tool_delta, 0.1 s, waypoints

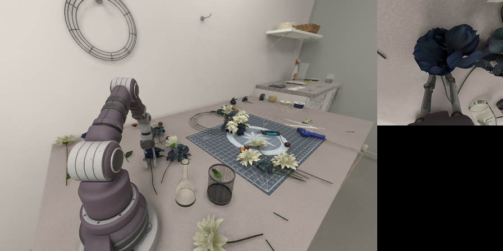R -157 399 480, 6 98 -17, 95 0 32, 21. Camera 419, 0 43 90, 100 0 0

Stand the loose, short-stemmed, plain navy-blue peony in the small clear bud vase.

R503500504500502500500
